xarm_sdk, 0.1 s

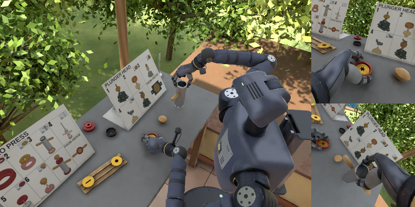R 273 -448 1033, 0 -1 -100, 100 -10 0, 47, tips 15 16 124, 24 78 126, 7 77 125, -10 43 56, -22 42 51. L 412 -224 840, 16 -76 -63, -98 -6 -18, 65, tips 19 -14 125, 21 -98 125, 1 -90 130, -10 -40 67, -22 -39 59. Base. Camera 384 550 1858, 2 -71 -70, -100 -6 3
right.set_servo_cartesian([273.4, -448.3, 1032.8, 179.9, 0.4, 84.3])
right.set_gripper_position(415)
right.move_thumb(15.2, 15.5, 124.3)
right.move_index(24.2, 77.8, 125.5)
right.move_middle(6.7, 77.0, 125.3)
right.move_ring(-10.0, 42.6, 55.8)
right.move_little(-22.0, 42.0, 50.8)
left.set_servo_cartesian([412.4, -223.6, 840.0, -163.8, -49.4, -98.9])
left.set_gripper_position(577)
left.move_thumb(19.0, -14.2, 124.9)
left.move_index(20.6, -98.1, 125.4)
left.move_middle(0.8, -90.5, 129.9)
left.move_ring(-9.9, -40.2, 66.5)
left.move_little(-21.6, -39.3, 59.3)
base.move(0.0, 0.0, 0.0)

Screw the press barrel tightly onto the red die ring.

right.set_servo_cartesian([300.8, -417.4, 1054.0, 179.9, 0.4, 93.4])
right.set_gripper_position(283)
right.move_thumb(18.2, 54.7, 112.0)
right.move_index(21.7, 56.4, 121.0)
right.move_middle(6.1, 56.5, 119.0)
right.move_ring(-10.5, 42.1, 56.4)
right.move_little(-21.6, 42.0, 50.7)
left.set_servo_cartesian([412.6, -223.7, 837.9, -163.1, -48.7, -99.4])
left.set_gripper_position(441)
left.move_thumb(17.6, -28.1, 123.1)
left.move_index(20.5, -98.3, 125.3)
left.move_middle(1.4, -75.1, 128.9)
left.move_ring(-9.9, -40.2, 66.8)
left.move_little(-21.4, -39.3, 59.3)
base.move(0.2, 0.0, 0.0)
